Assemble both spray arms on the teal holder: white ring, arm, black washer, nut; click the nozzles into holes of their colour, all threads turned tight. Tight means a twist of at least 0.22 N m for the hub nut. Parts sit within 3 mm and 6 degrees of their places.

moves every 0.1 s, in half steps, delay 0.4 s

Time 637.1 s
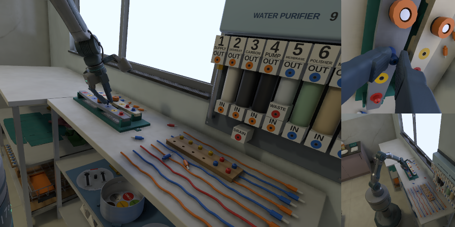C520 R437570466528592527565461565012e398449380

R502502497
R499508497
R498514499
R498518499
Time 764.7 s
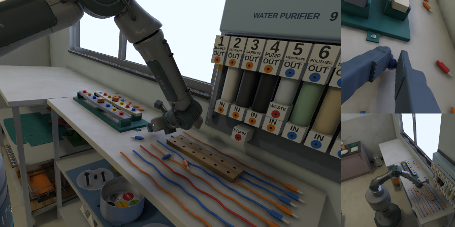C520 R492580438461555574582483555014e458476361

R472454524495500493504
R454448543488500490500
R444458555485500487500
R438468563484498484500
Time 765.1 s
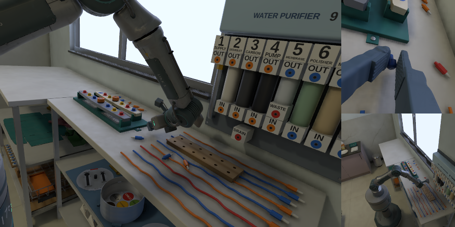C520 R492579438461555574581484556014e458476361

R434474564483498483500
R433478564481500482500
R433480564480500480500
R433482564481500479500
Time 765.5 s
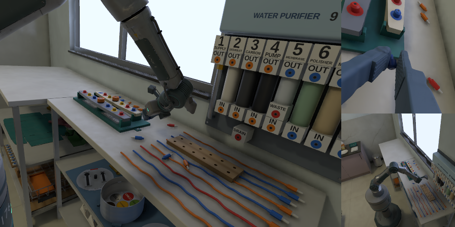C520 R484571446464562570580482557013e448466365

R433484564480500478500
R436486563480502478500
R436486563478502476500
R436488564479502475500
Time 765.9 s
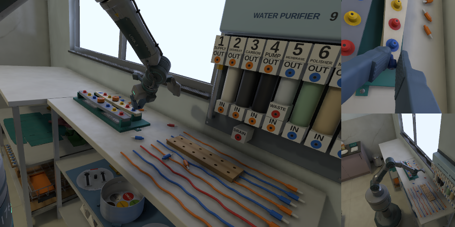C520 R470567460473575560578480560013e433458371

R433490564481502476500
R433492564481502476500
R435492563481502476500
R435494563481502476500
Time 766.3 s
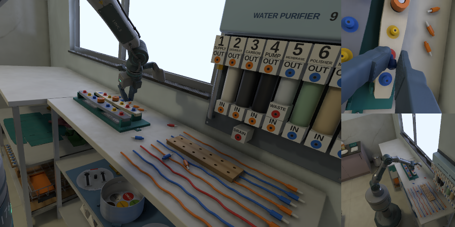C520 R455564475488588546574477563013e417455380

R435496563481502476500
R436500564483502476500
R434500563485504478500
R433502562486504479500
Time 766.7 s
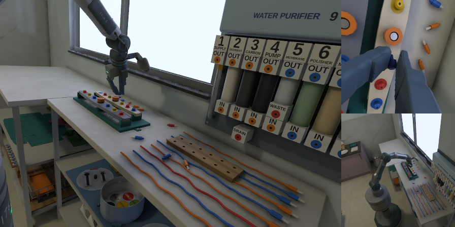C520 R441563489504594533570474566013e406458391

R434506563487502480500
R434512563489502482500
R437518560489502485500
R449528548492502487500
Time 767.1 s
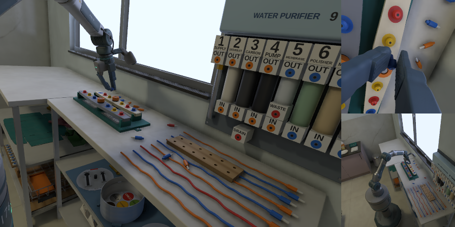C520 R429563501518596522567471568013e398466400

R466534532494502491500
R483522515499500494500
hold
hold
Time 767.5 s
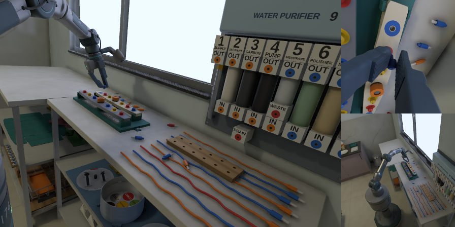C520 R414567516532594511565470570013e387488417

hold
hold
hold
R499496494
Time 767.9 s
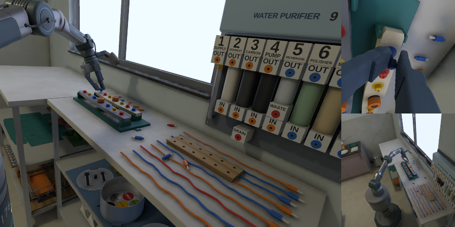C520 R411571520536593510564468570013e385493419

hold
hold
hold
R499500497503502499500
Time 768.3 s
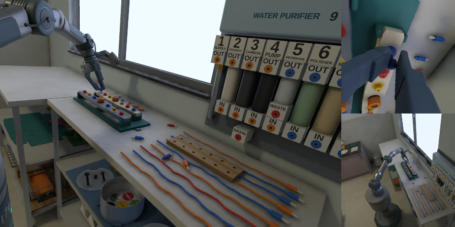C520 R411571519536593510564468570013e385493419

R498504496505504496500
R498504496
R499504497
R502504497
R500506496
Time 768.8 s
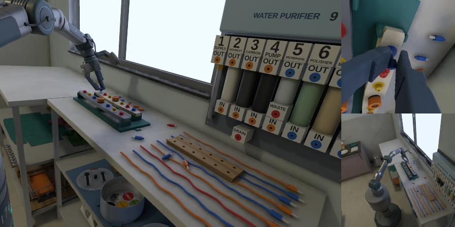C520 R411571519536593510564468570013e385493419

R498502496503500499500
R498498499
R498498499
hold
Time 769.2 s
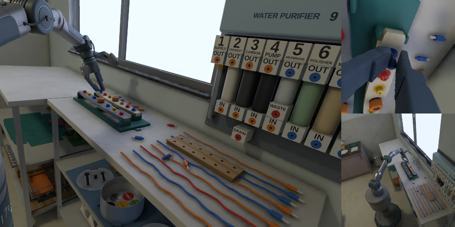C520 R411573519537592511564466568013e384492419

hold
R497500498
R496500500
R495500501
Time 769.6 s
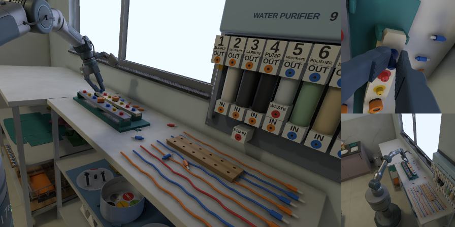C520 R411573519538592512564465568013e384492419

R492500502
R491500504
R491500504
R491502504
R494502503
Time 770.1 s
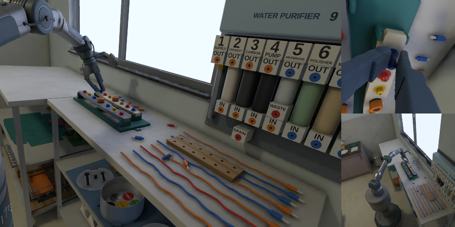C520 R411573519538592511564465568013e384493419

R495502501
hold
hold
hold
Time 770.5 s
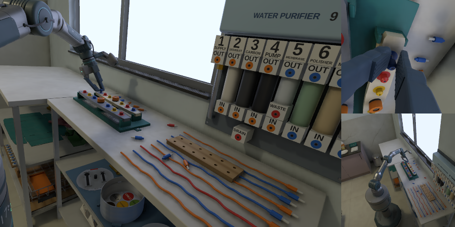C520 R410573520538592512564465568013e384494420

R497502498502500504500
R497502498506500506500
R497502498508500507500
R497502498508500507500
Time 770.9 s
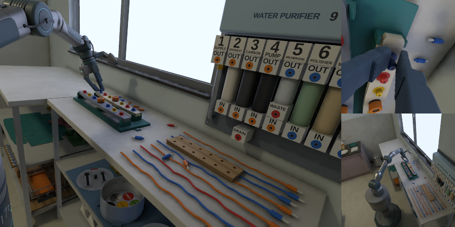C520 R409573520538592512564465568013e384494420

R496502500507500509500
R496504500507500509500
R497504498508498507500
R497504498507498507500
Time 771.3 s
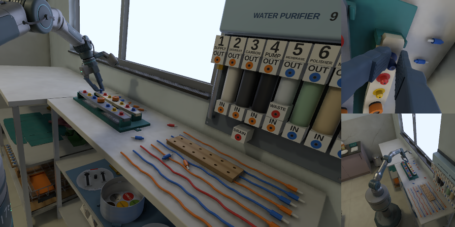C520 R409573520535592515565464567013e384492419

R497504498507500507500
R497504498507500507500
R497504498507500507500
R497506498507500507500
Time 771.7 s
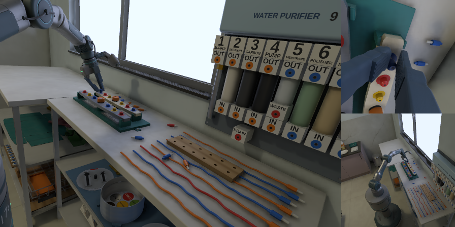C520 R409573521531593520566464566013e386487416

hold
hold
hold
R497500498
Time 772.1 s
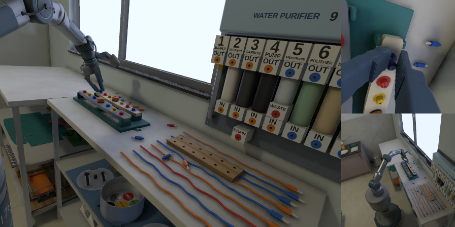C520 R409573521527593524568464564013e387484415

R499498497501500503510
R499498497501500503504
hold
hold
R499494497
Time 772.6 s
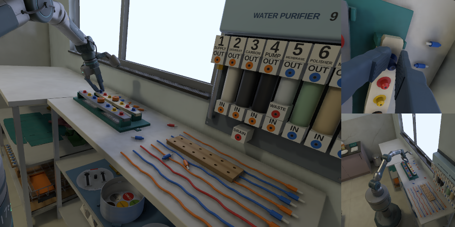C520 R409573520526593524568464564013e387483414

R499480497
R500468496500498500510
R503468488494496506500
R506478480491494511500
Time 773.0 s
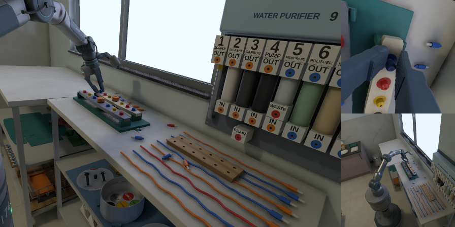C520 R409574521525594524568465564017e388483414

R506488485493496507500
R503494492498498503500
hold
R500496497
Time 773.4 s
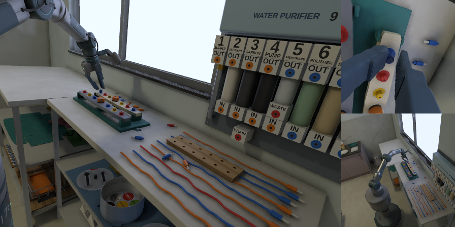C520 R410569519522595523568468566023e388482413

hold
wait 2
R501500496501500498493
R502504497504500495500
R502506497
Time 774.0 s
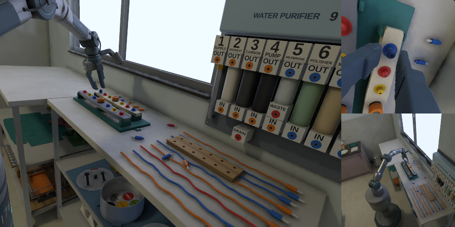C520 R410568518520596521568471568027e390481413

R501508496
R501516496
R500524497
R500518497
hold
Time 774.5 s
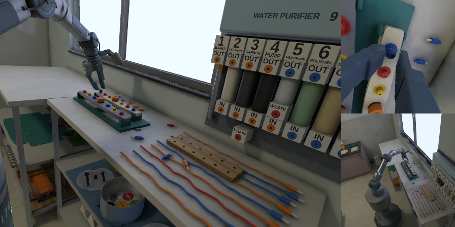C520 R411569518522595522567469567020e389481413

hold
R500496497500500500487
hold
hold
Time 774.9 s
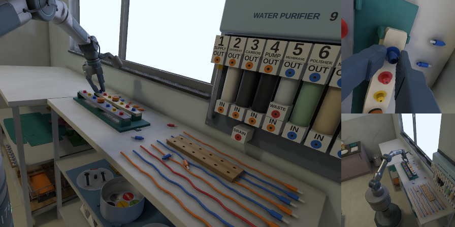C520 R411574518522595522567469567020e390482413

hold
hold
R498496499
R497498500
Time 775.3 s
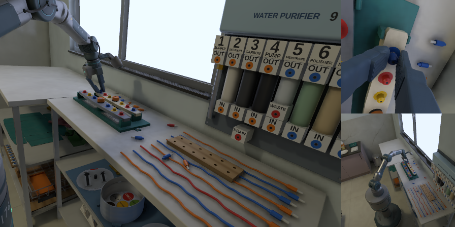C520 R411574518522595522567469567014e390482414

R497506500
R496516499
R496526499
R496532499
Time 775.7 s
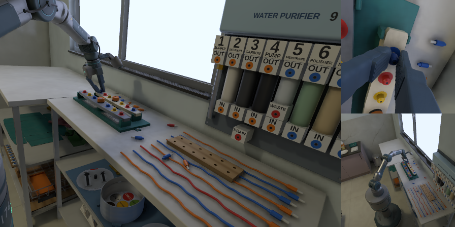C520 R411574518522595522567469567013e390482414

R496532499
R498528499
R500510497
R498496496
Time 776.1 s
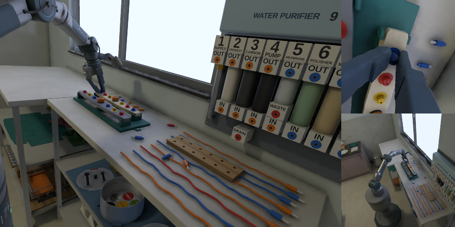C520 R411574518522595523567469567013e390483414

R498494496
hold
hold
R500496497
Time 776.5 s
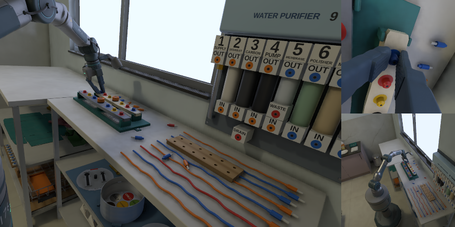C520 R411575519522595522567469567013e389484414

R500496497500500500510
R500498497500500500508
hold
hold
hold
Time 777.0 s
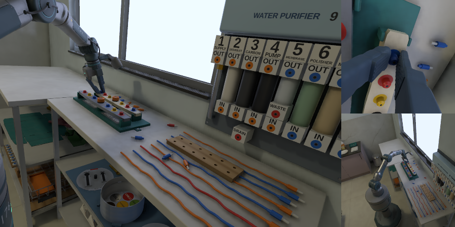C520 R411575519522595522567469568013e389483414

hold
R500498497
R501494498
R503490500
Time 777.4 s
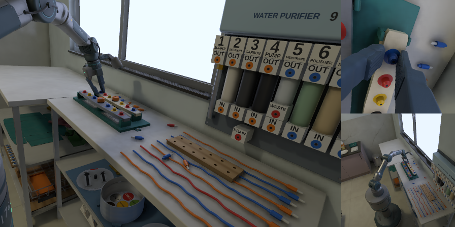C520 R411575519522595522567469568022e390483414

R503488500
hold
hold
R501492498503500500504
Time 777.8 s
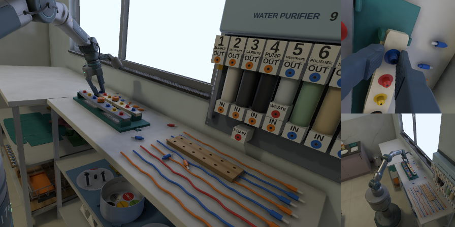C520 R411575519521595521567470568023e390483414

hold
R501482498
R500476497
R498480499
hold
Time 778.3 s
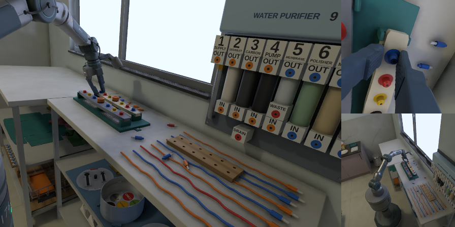C520 R411575519521595522567469567024e390483414

hold
hold
R496498495500500500491
hold
